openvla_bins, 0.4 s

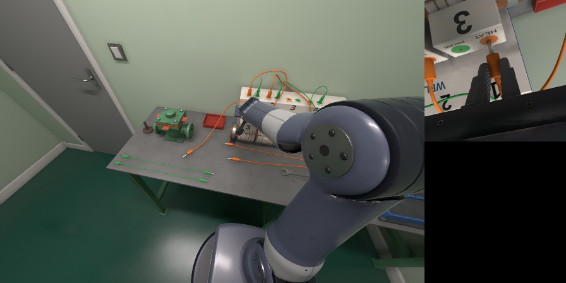R 167 -133 686, 16 -14 98, -98 -17 13, 15. Base. Head 12 48. Camera 1453, 0 -67 -74

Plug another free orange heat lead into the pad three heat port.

128 143 145 128 128 128 1 128 128 128 128 128
